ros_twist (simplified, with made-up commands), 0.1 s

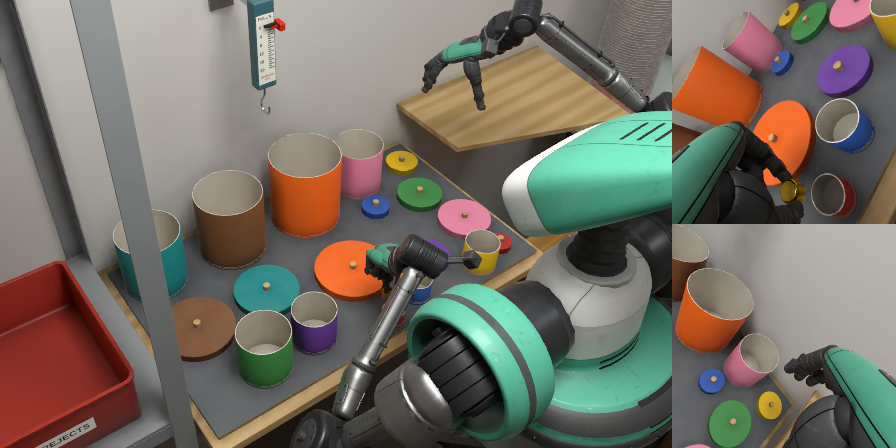R 520 -242 324, -1 0 -100, 94 33 -1, 96, tips 15 -12 123, 21 106 124, 4 106 125, -13 107 122, -28 104 102. L 356 44 90, 8 15 -99, -89 46 0, 9, tips 15 -29 124, 15 -61 126, 7 -45 63, -10 -43 55, -22 -42 50. Base. Camera -295 696 1111, 57 -46 -68, -61 -79 3

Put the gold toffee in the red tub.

right_twist: {linear: {x: 0.000, y: 0.000, z: 0.000}, angular: {x: 0.00, y: 0.00, z: 0.00}}
right_gripper: {position: 0.096}
right_thumb: {thumb_x: 0.000, thumb_y: 0.000, thumb_z: 0.000}
right_index: {index_x: 0.000, index_y: 0.000, index_z: 0.000}
right_middle: {middle_x: 0.000, middle_y: 0.000, middle_z: 0.000}
right_ring: {ring_x: 0.000, ring_y: 0.000, ring_z: 0.000}
right_little: {little_x: 0.000, little_y: 0.000, little_z: 0.000}
left_twist: {linear: {x: -0.028, y: -0.028, z: -0.060}, angular: {x: -0.01, y: 0.00, z: -0.04}}
left_gripper: {position: 0.000}
left_thumb: {thumb_x: 0.000, thumb_y: 0.000, thumb_z: 0.000}
left_index: {index_x: 0.000, index_y: 0.000, index_z: 0.000}
left_middle: {middle_x: 0.000, middle_y: 0.000, middle_z: 0.000}
left_ring: {ring_x: 0.000, ring_y: 0.000, ring_z: 0.000}
left_little: {little_x: 0.000, little_y: 0.000, little_z: 0.000}
cmd_vel: {linear: {x: 0.000, y: 0.000}, angular: {z: 0.00}}
